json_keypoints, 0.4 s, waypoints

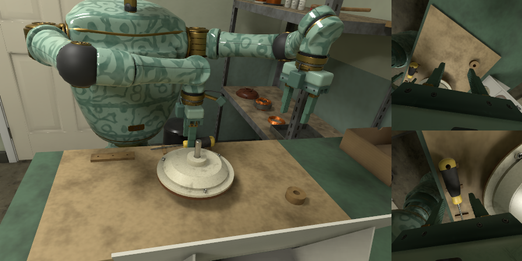R 369 112 56, 1 0 -100, 98 -20 1, 56. L 554 320 203, 0 0 -100, 99 14 0, 55. Base. Camera 997 -196 471, -77 41 -48, 42 90 9
{"right": {"points": [368.1, 112.9, 175.6, 331.5, 120.2, 55.4, 405.9, 104.6, 55.8]}, "left": {"points": [554.7, 319.2, 322.8, 591.1, 324.9, 202.7, 517.2, 314.2, 203.0]}, "base": [0.0, 0.0, 0.000]}

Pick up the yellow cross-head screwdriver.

{"right": {"points": [367.0, 113.1, 153.3, 330.5, 120.3, 33.0, 404.9, 104.6, 33.5]}, "left": {"points": [555.0, 319.2, 322.6, 591.4, 324.9, 202.4, 517.4, 314.2, 202.7]}}
